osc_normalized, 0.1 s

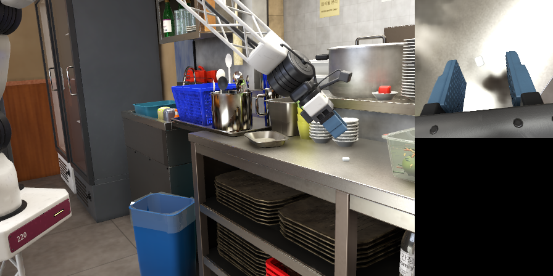R 984 196 892, 64 -5 -77, -8 -100 -1, 48. Camera 896 -806 1085, -25 95 -21, 97 24 -6

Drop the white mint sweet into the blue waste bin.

[0.016, 0.000, -0.014, -0.007, -0.017, 0.004, -0.01]
